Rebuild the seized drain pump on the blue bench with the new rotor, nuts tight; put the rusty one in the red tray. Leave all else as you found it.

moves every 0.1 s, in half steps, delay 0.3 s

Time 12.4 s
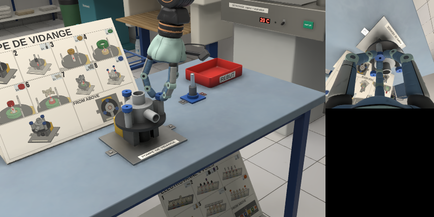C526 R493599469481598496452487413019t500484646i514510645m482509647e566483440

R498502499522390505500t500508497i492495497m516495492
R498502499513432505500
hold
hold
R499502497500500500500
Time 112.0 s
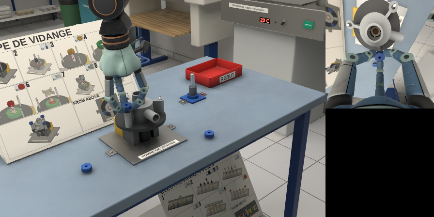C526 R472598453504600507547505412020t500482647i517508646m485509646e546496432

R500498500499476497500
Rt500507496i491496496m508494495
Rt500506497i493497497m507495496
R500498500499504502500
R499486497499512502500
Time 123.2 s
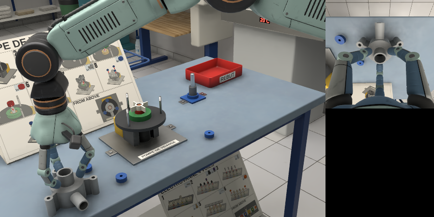C526 R442615410500600500401500487042t500471646i525515647m475515647e524523413

R514438521498480499500
R527434544501474498500
R542444567500472500500
R552458586500472500500
R558474596500472500500
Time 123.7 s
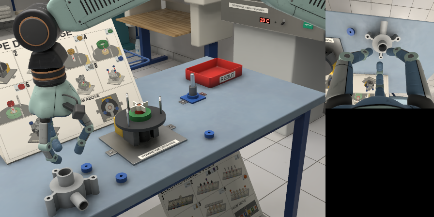C526 R444600413500600500403500476038t500473647i523513646m477513646e528517414

R561488598501472498500
R560496600501472498500
R559500599501474498500
R560504597501474498500
R557506593500472500500
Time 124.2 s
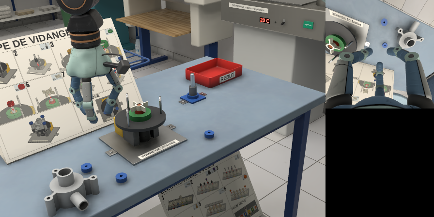C526 R459592437500600500413500451039t500472647i524514646m476514647e539501425

R548508580500472500500
R539512563503472499500
R524516540503472499500
R513518523501474498500
R506512510501484498500
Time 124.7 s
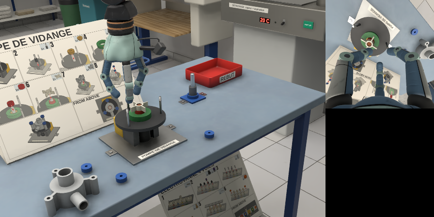C526 R473594461500600499428499430039t500472647i524514646m476514647e548495436

hold
hold
hold
R500516500
R499532502
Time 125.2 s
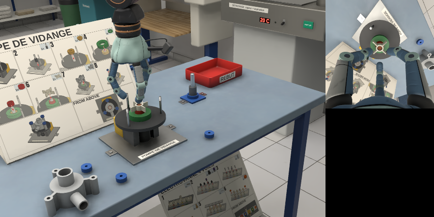C526 R476597466501600500440501420039t500472647i524514646m476514647e549495439

R499536502
R498528499499500502500
R500516500
hold
R500500500
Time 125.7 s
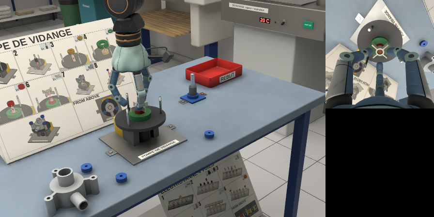C526 R476603466501600500440501420039t500472647i524514646m476514647e548497439

hold
Rt500505500i496498500m504497500
hold
Rt500506500i496498500m505497500
Rt500505500i496498500m505498500
Rt500505500i496498500m505498500
Rt500505500i496498500m505498500
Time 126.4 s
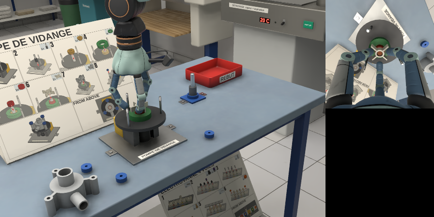C526 R476604466500600500440500420033t500476647i522513647m479512647e547498440

Rt500505500i496498500m505497500
Rt500500499i500499500m505497500
Rm505497500
Rt500499499i501499499m505497499
Rm505497500
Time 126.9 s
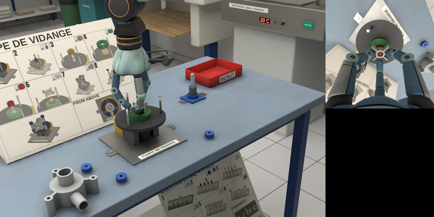C526 R476604466500600500440500420021t500482647i518511647m485509647e547498440

Rm505497500
Rm504497500
Ri499499500m501499499
Rt500504499i494497498m504497497
Rt500506497i492496496m507496495
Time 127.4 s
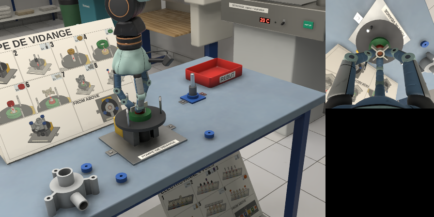C526 R476604466500600500440500420017t500481646i519511646m492505647e547498440

R500498500
R500484500t500506498i493496497
R502468501i494495498
R509458509t500506498
R519454519i493495497
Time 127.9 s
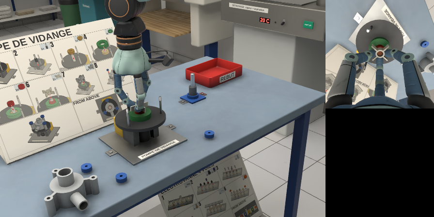C526 R476604466500600500440500420012t500482646i517510646m495503645e547498440

R540462544
R562474567t500506497i492494496
R574490582
R579502587t500507497m507496496
R576530583i491493495
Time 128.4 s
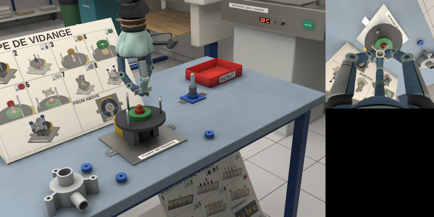C526 R481594471500600500440500420012t500483646i517510646m495503645e553492440

R566558576
R551586558t500508497i490493495m507496496
R534600538
R519598519
R509584509t500508496
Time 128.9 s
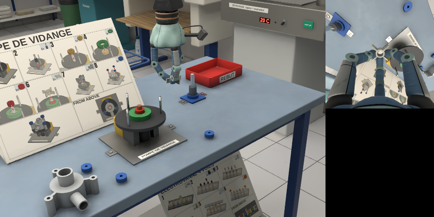C526 R501599492500600499440499420012t500483646i517510646m495503645e561491449

R503562504
R500544500
R500530500
R500524500
R500514500
